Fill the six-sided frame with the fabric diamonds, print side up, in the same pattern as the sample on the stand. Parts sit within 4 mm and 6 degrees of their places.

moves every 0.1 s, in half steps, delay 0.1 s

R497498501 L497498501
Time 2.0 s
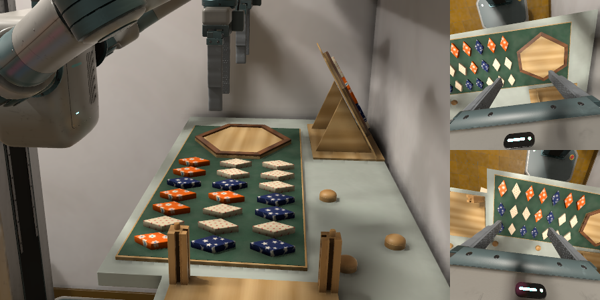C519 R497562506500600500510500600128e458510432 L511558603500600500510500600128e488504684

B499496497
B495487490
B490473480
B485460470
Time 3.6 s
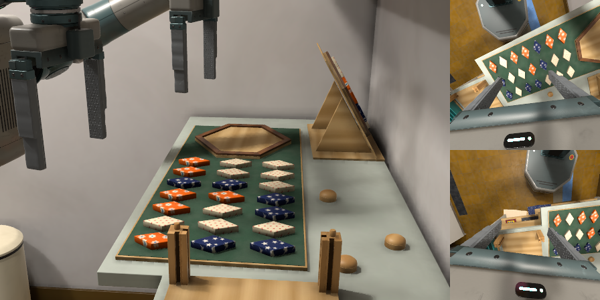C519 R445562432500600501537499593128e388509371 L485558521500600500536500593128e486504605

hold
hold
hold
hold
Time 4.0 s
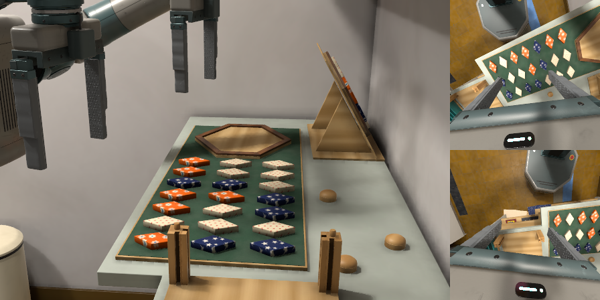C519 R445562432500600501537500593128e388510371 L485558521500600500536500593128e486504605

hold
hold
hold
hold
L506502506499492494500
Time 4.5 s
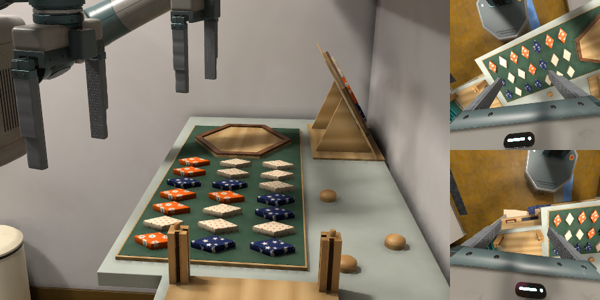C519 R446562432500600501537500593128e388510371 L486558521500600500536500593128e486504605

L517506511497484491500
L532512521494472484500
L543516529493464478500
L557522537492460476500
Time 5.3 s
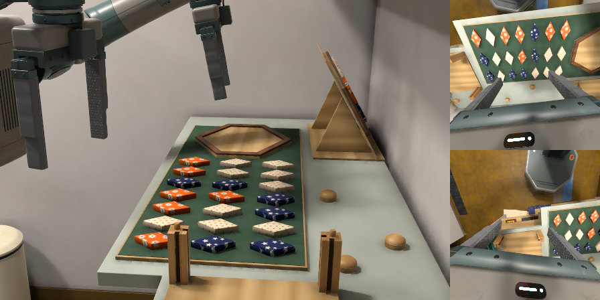C519 R446562432500600501537500593128e388510371 L500564530520598497502502600128e483507615

L572520547492458473500
L572518547492458473500
L572516547492458473500
L572514547493458474500
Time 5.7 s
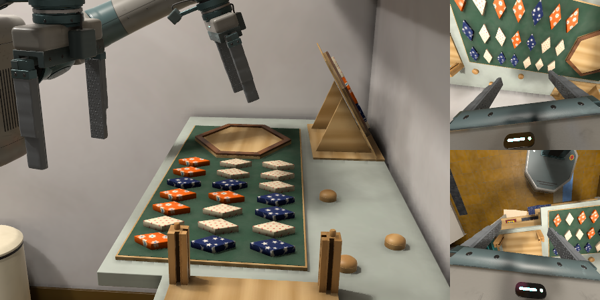C519 R446562432500600501537500593128e388510371 L512567538535594500478508597128e481510622

L570512546493458474500e497514519
L570510546492458476500e498512513
L570508546493458474500
L569506548493458474500
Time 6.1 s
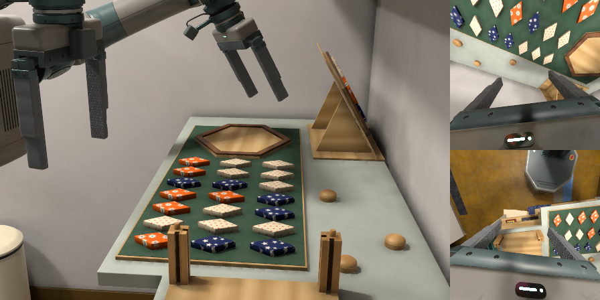C519 R446562432500600501537500593128e388510371 L525570546547588506457517589128e480512626

L569504548493458474500
L569502545492458473500
L569502545492458473500
L567500544492458473500
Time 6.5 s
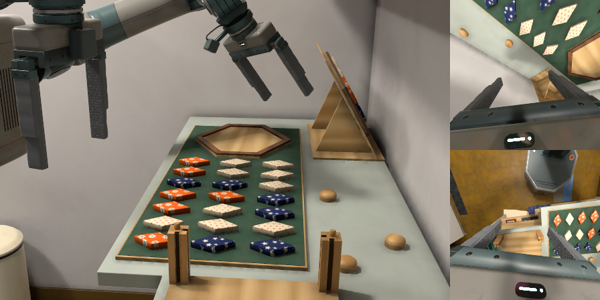C519 R446562432500600501537500593128e388509371 L537571554557581516440528575128e481515627

L567498544493458474500
L566496546493458474500e512508482
L566494546493458474500e513504477
L565492543493458474500
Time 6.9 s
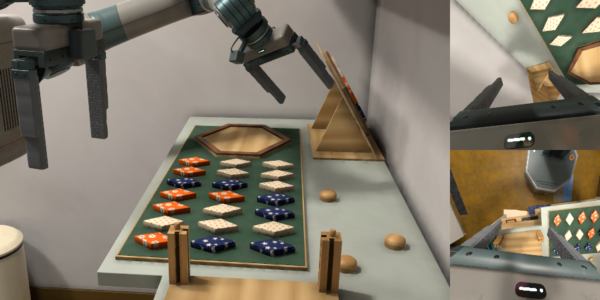C519 R446562432500600501537500593128e388509371 L548571562563573528428541556128e483518626

L565490543492458476500
L565490543490458475500
L564488545492458473500
L562488543493458474500
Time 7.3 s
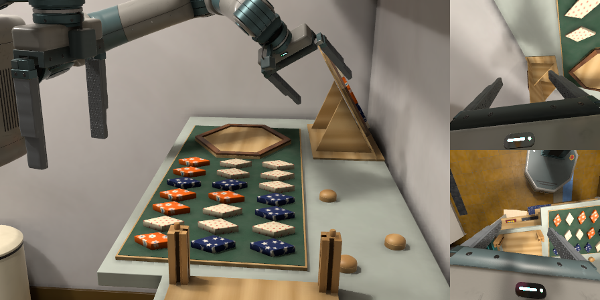C519 R446562432500600501537500593128e388510371 L560570570564565540423554535128e485519622

L561486542493458474500
L562484541493458474500
L562482541493458474500
L562480541493458474500
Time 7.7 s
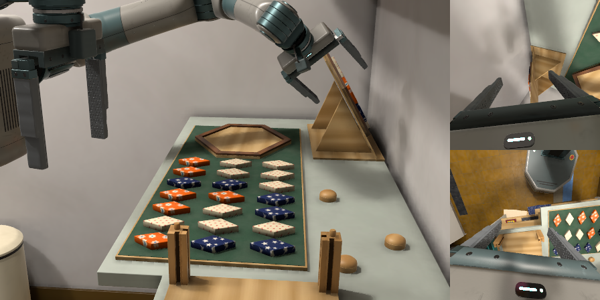C519 R446562432500600500537500593128e388509371 L571568577561558554426566514128e488521616

L561478538493458474500
L560478537493458474500
L558476536493458474500
L552478534493458474500
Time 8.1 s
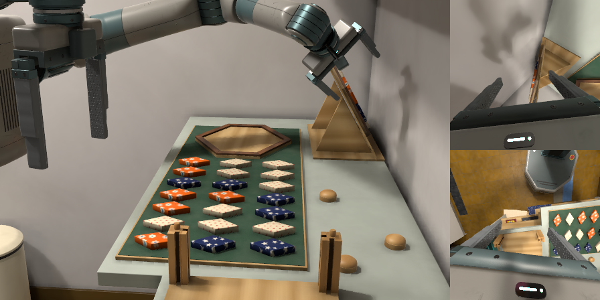C519 R446562432500600500537500593128e388509371 L581565584554552566436576493128e492523608

L543478529493460474500
L532482521494466477500
L520486513495474482500
L509490508498486489500
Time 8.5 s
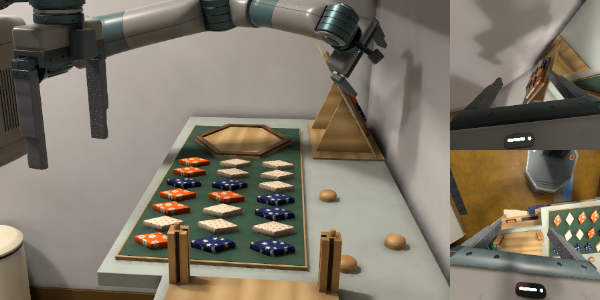C519 R446562432500600500537500593128e388509371 L589562589544548576450583476128e496525596

L502496504499494494500
hold
hold
hold
hold
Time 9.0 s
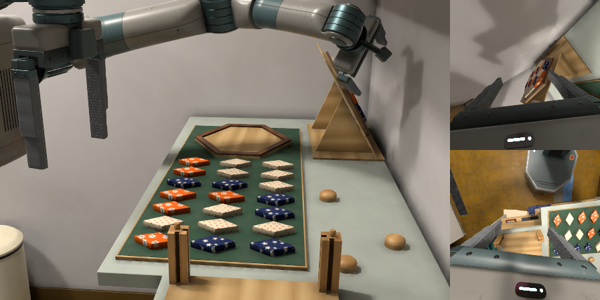C519 R446562432500600501537500593128e388509371 L590562589542547577454585474128e496526593

hold
L496496499
L494494501
hold
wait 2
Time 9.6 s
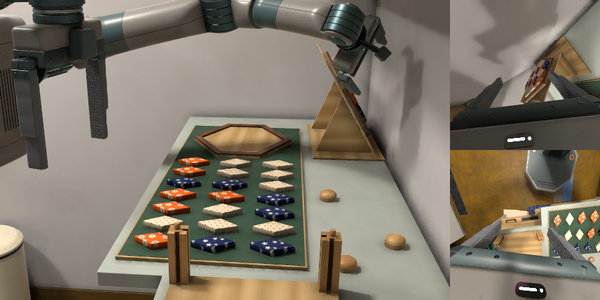C519 R446562432500600501537500593128e388509371 L589561589543547577454585474128e496525593

L489502495499506504460
L479508488500514512460
L462516482497526519460
L447522475496534524464
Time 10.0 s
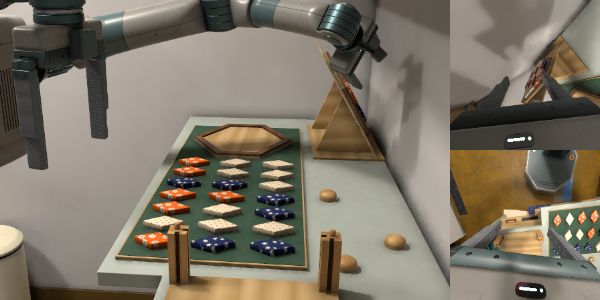C519 R446562432500600501537500593128e388509371 L588562588544549575450583476088e496525595

L430528468496538528500
L420534464496540531500
L416540464496538531500
L415540466496538531500
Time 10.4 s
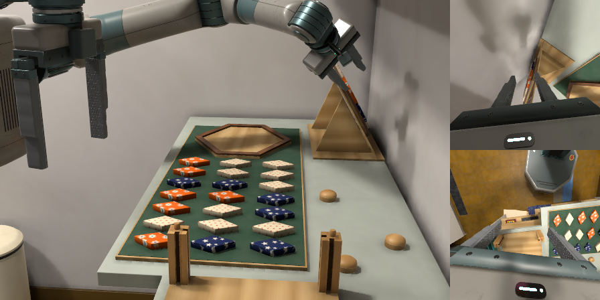C519 R446562432500600501537500593128e388509371 L577567582552558563433573487052e492524607

L414542467495538530500e479498553
L413542472495540533500e478502555
L416544476495540533500e479504551
L417546477495540533500
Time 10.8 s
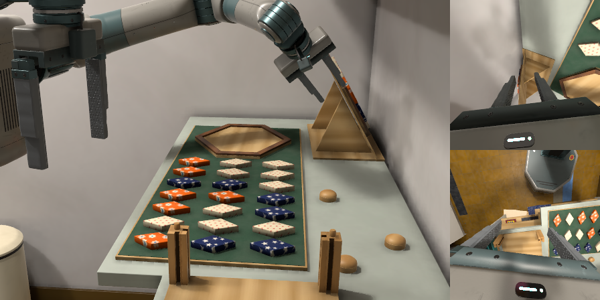C519 R446562432500600501537500593128e388510371 L563575577554568550421561503052e488524618

L418546479496538531500
L418548482495538530500
L419548488496538531500
L423548490495540533500
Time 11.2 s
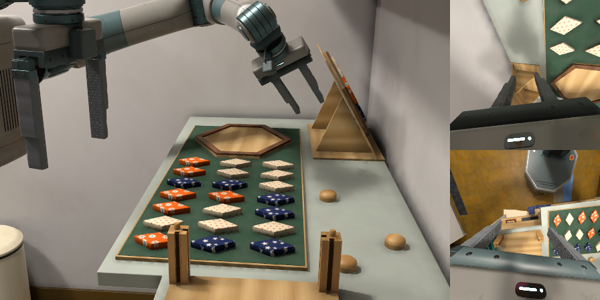C519 R446562432500600501537500593128e388510371 L550582573551578536414547521052e484525627

L423548493495540533500
L424548495494540532500
L423550500495540530500
L424550503496540531500
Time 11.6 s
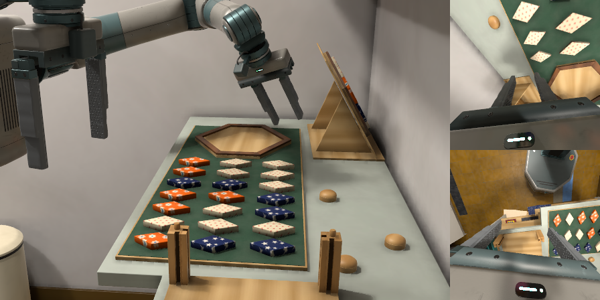C519 R446562432500600501537500593128e388510371 L538590572544587524414533538052e480529635

L427550505496540531500
L428550508496538531500e474522540
L430550512496538531500e473518537
L430552516496538531500
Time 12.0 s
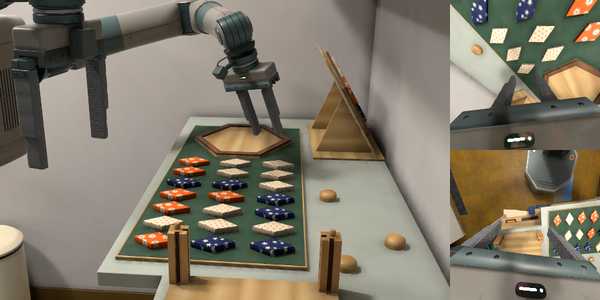C519 R446562432500600501537500593128e388510371 L525600573531594512421518559052e475534643

L430552519495540530500
L434552521495540530500
L440548523495540530500
L447542523496538531500
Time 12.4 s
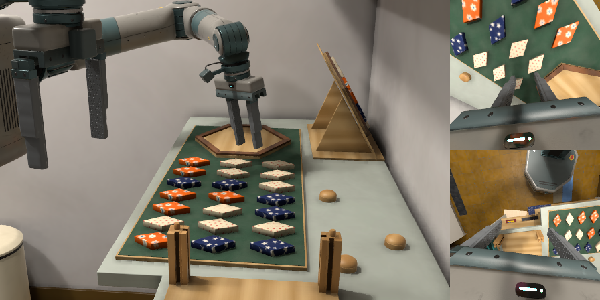C519 R446562432500600501537500593128e388510371 L514609575516599504435508576052e469538650

L460530517497532527500
L471520512498526521500
L482508505500516512500
hold
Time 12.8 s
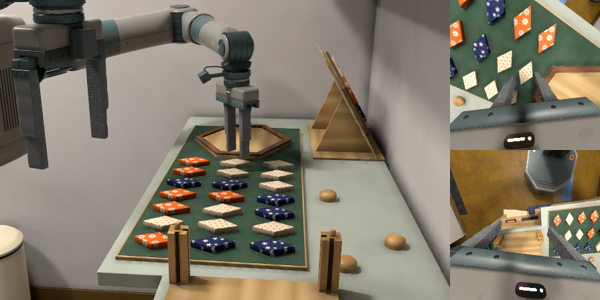C519 R446562432500600501537500593128e388510371 L507614578501600500450501586052e466541653

hold
hold
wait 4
L497510501
L497522501
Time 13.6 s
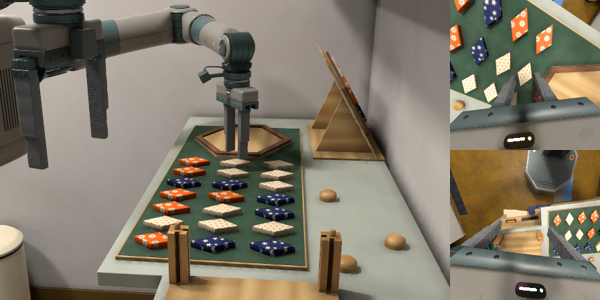C519 R446562432500600500537500593128e388510371 L507615578500600500451500587052e466541653

L497530501
L498528499
L498520499
hold
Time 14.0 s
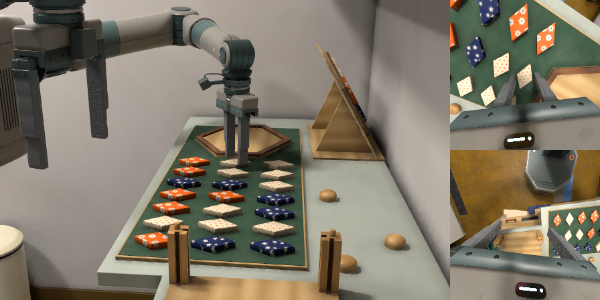C519 R446562432500600500537500593128e388510371 L507620579500600500451500587052e467542653

L498502499498500499500
hold
L497498501
hold
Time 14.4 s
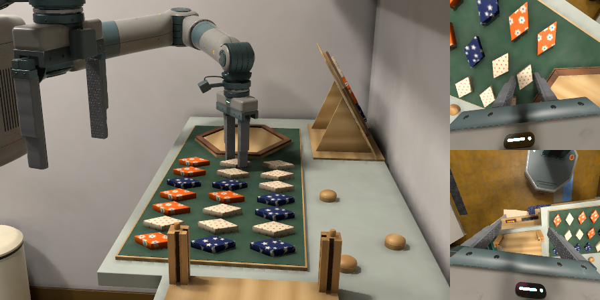C519 R446562432500600500537500593128e388510371 L507621578500600500451500587052e467543653

L497498501500500500460
L498498499500500500460
L498498499500500500460
L498498499500500500490
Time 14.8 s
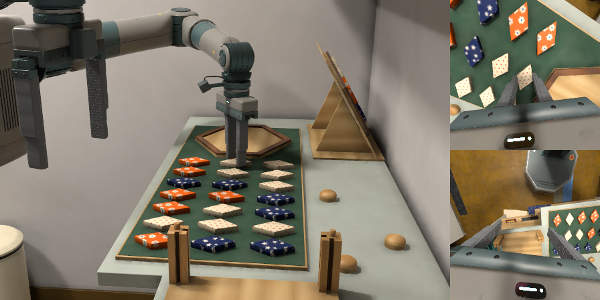C519 R446562432500600500537500593128e388510371 L507621579500600500451500587040e466543653

L498496499500500500490
L497482501500500500490
L497468501500498500500
L496456507500492500500
L493454514500482500500e490486508
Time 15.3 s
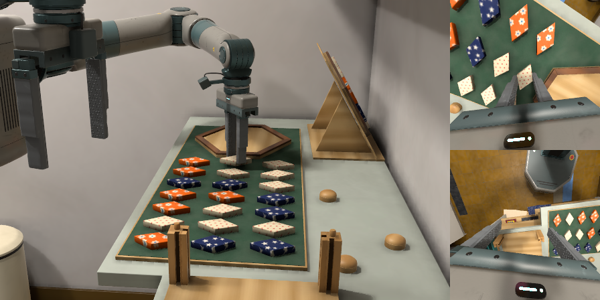C519 R446562432500600500537500593128e388510371 L507618579500600499451501587040e466543653

L489462528500468500500e478488519
L484470542500458500500
L480484556502452501500
L479490565502452501500
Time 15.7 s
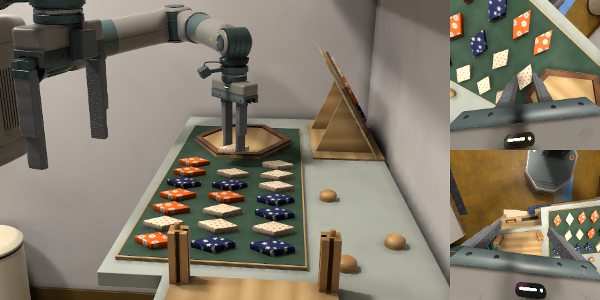C519 R446563432500600501537500593128e388510371 L505612584500600499436501577040e463541657

L478494567500452500500
L477496568500450500500
L477498568500450500500
L475498570502450501500
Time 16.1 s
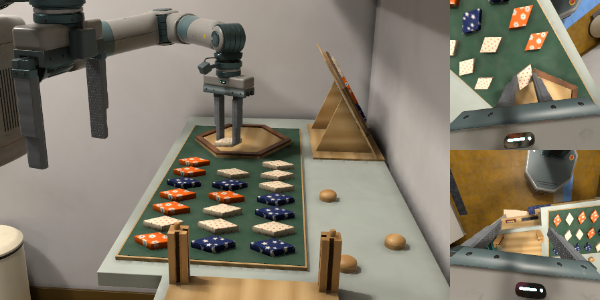C519 R446562432500600501537500593128e388510371 L501611595500600499416501555040e453544664

L477498571502450501500
L475498570502450501500
L475498570500450500500
L475500570501452498500
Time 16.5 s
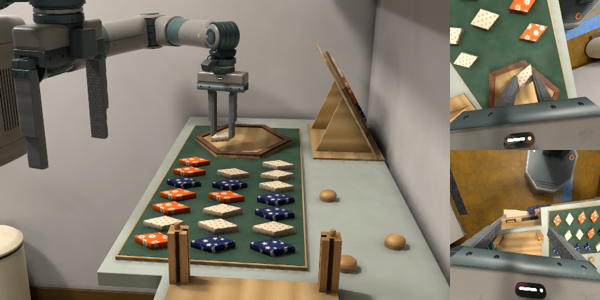C519 R446562432500600501537500593128e388510371 L497611607500600499404500528040e443548670

L477500568501452498500
L477500568502452501500
L477502568502450501500
L477504568502450501500e445526519
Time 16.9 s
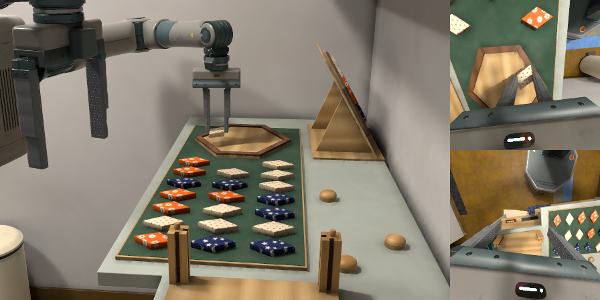C519 R446562432500600501537500593128e388510371 L494611619500600499400500500040e432551675

L478504562500450500500
L481504554500452500500
L485504541500460500500
L490502527502468501500
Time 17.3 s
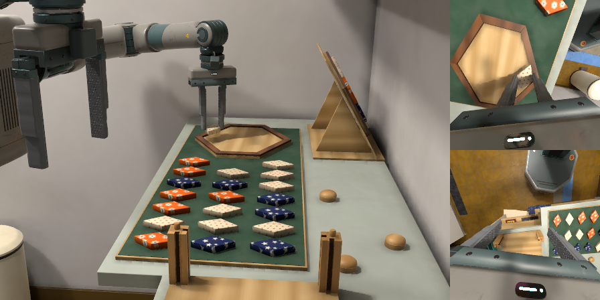C519 R446562432500600500537500593128e388510371 L490613629500600499404500471040e422555678

L494500513503480499500
hold
hold
hold
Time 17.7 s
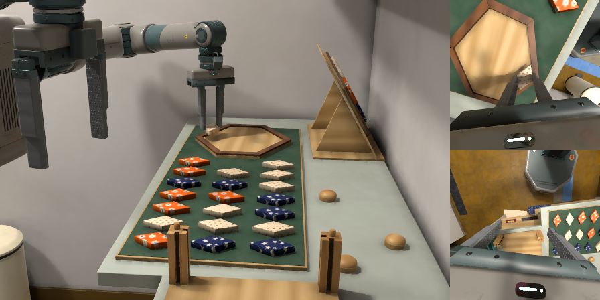C519 R446562432500600500537500593128e388510371 L489613632500600500408500460040e420556679

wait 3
L494506501
L492516502
L491524503
L494526501
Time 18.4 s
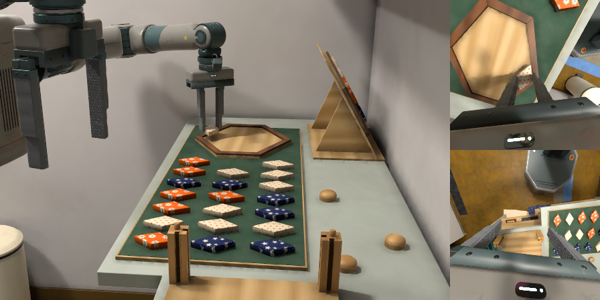C519 R446562432500600500537500593128e388510371 L489615632500600500408500460040e419556679

L497520501
L498512499
L498504499
L498500499500500500512
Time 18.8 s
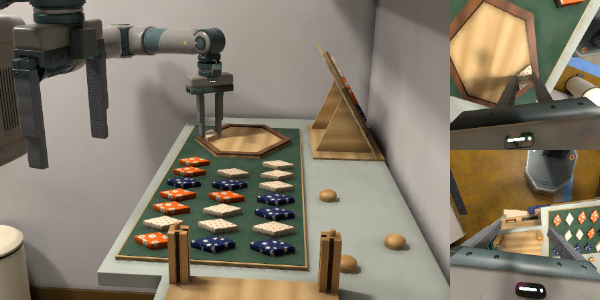C519 R446562432500600500537500593128e388510371 L489619632500600500408500460040e418556679

hold
hold
hold
L498496499
L497484498
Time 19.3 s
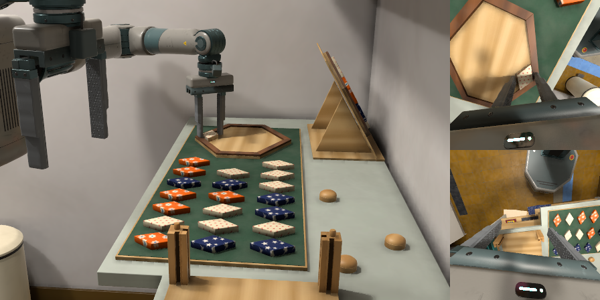C519 R446562432500600500537500593128e388510371 L489619632500600500408500460052e418556679

L498472496500502500500
L502468489500510500500
L510474478500520500500
L520482458500532500500
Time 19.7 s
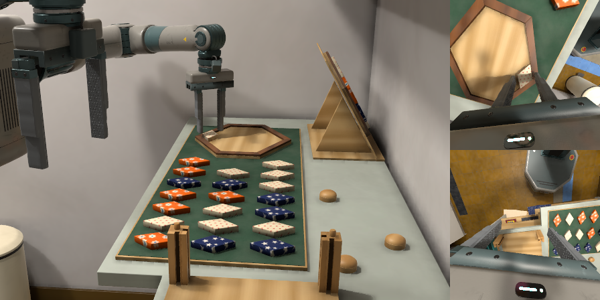C519 R446562432500600500537500593128e388510371 L489615631500600500407500463052e419556679

L532488440500540500500
L542492422500546500500
L547494411500548500500
L549496403498550499500
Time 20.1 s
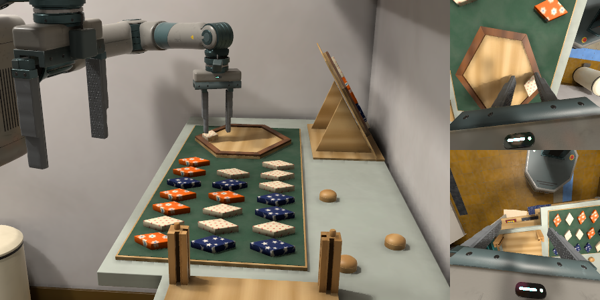C519 R446562432500600500537500593128e388510371 L495613621500600500401500485052e428552676

L552496400498550499500
L552498400498550499500
L553498401498548499500e598466438
L552498403498548499500e597466432
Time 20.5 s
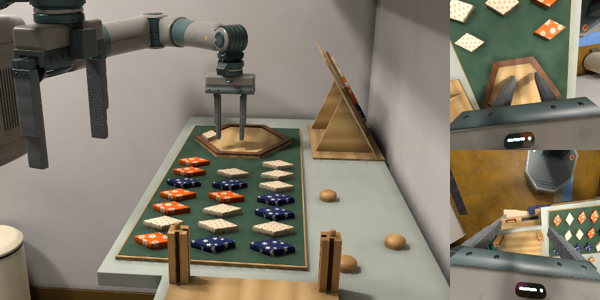C519 R446562432500600500537500593128e388510371 L504613605500600500401500515052e445547669

L552496403498548499500e591464431
L550496402501550498500
L552496400499550497500
L552498400498550499500
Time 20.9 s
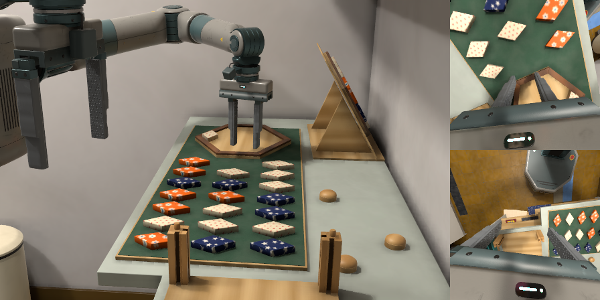C519 R446562432500600500537500593128e388510371 L514613589499600500409499542052e461541658

L553500401498548499500
L552502403500548500500
L552502403499548497500
L547504411499550497500e559490417
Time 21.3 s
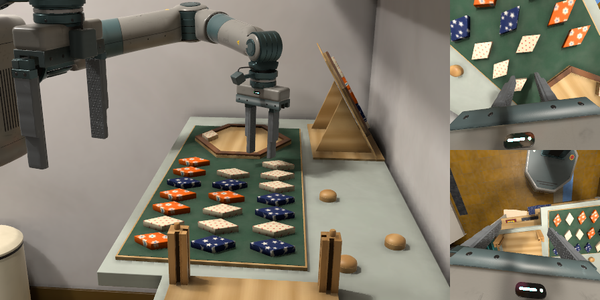C519 R446562432500600500537500593128e388510371 L523614572499600500425499566052e475538644

L539504423498548499500e549492425
L528502442498542499500
L519502460498532499500
L512500479
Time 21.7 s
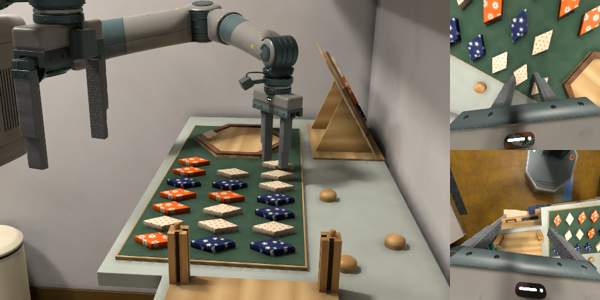C519 R446562432500600500537500593128e388509371 L530615561499600500443500583052e484537631

L504498491501508498500
hold
hold
hold
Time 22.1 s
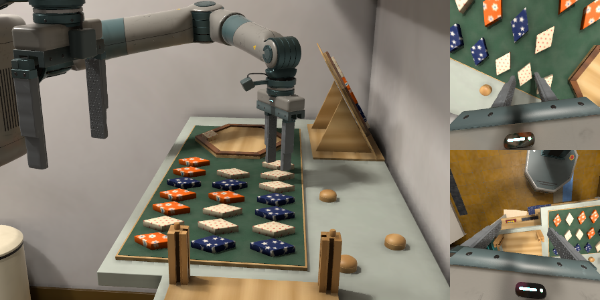C519 R446562432500600500537500593128e388509371 L531615558500600500451500587052e485537629

L497510501500502500500
L498522499
L498530499
L498526499
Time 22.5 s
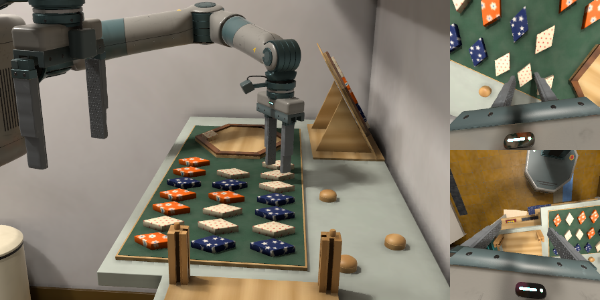C519 R446562432500600501537500593128e388509371 L531617558500600500451500587052e486538629

L498518499
hold
L500502500
L499500502
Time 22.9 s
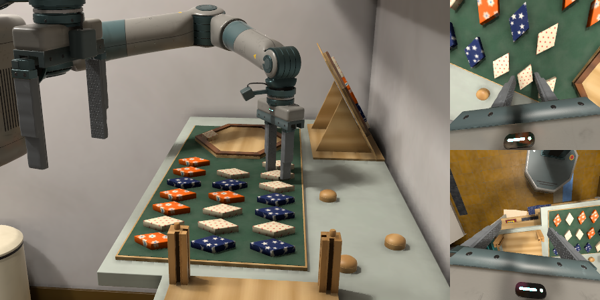C519 R446562432500600501537500593128e388509371 L531620557500600500451500587052e486539628

L499500502500500500460
L497498501500500500460
L497498501500500500461
hold
L498490499
L498476499
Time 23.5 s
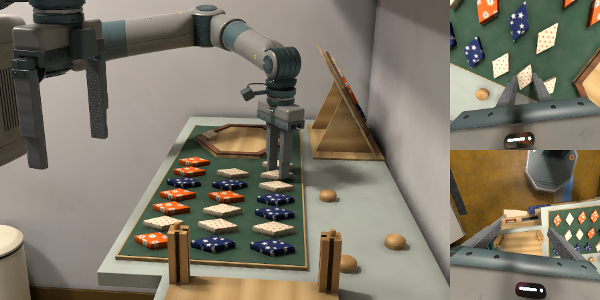C519 R446562432500600501537500593128e388509371 L531620558500600500451500587040e486540628

L497462505498496499500
L492454516498488499500
L483456537500474500500
L474466557500462500500
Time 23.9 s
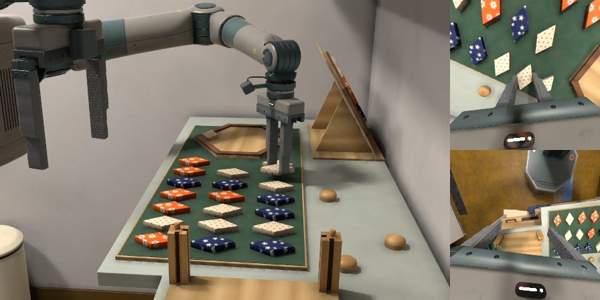C519 R446562432500600501537500593128e388509371 L531616558500600500449500586040e485538630

L466476578500456500500e455492564
L460486593500452500500
L455492605501450503500
L454496611501450503500
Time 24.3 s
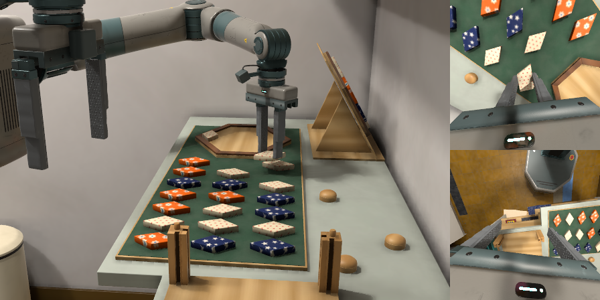C519 R446563432500600501537500593128e388510371 L526611570501600500431501572040e478537640

L452498612501450503500
L454498611502452501500
L454498611502450501500
L454498611502450501500
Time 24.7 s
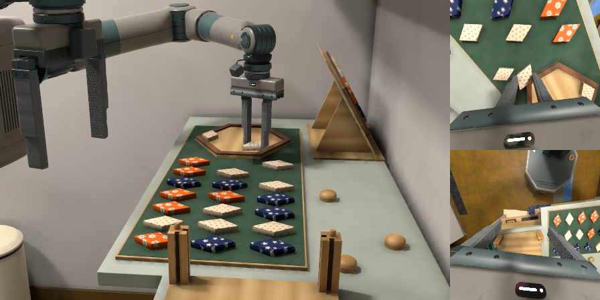C519 R446562432500600501537500593128e388510371 L519611588500600499413500549040e465540655

L454498611500450500500
L454498611500450500500
L454498611502452501500
L454500611502452501500
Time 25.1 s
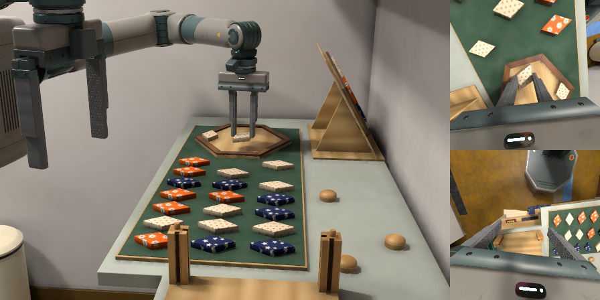C519 R446562432500600501537500593128e388510371 L511611607500600499402500521040e449546667

L454500611502450501500
L454502611503450499500
L455504605503450499500
L460504593503450499500
